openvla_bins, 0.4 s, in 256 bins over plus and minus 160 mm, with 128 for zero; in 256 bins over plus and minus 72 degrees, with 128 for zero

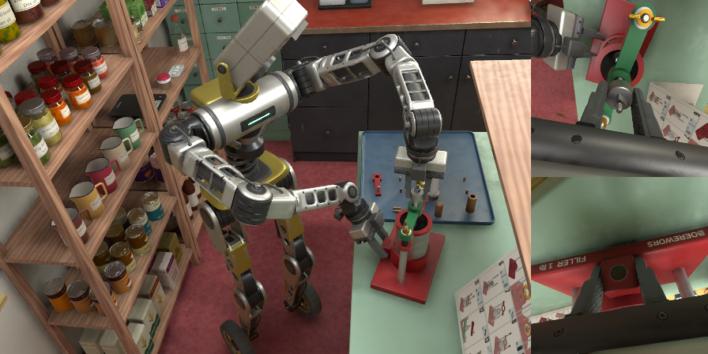R 334 197 1419, 60 74 31, 44 -63 64, 39. L 370 39 1243, 11 75 65, 94 13 -32, 30. Base. Camera 2031, -11 -75 -65

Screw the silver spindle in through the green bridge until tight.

128 128 128 128 128 128 63 129 133 132 127 125 125 44 128 128 128
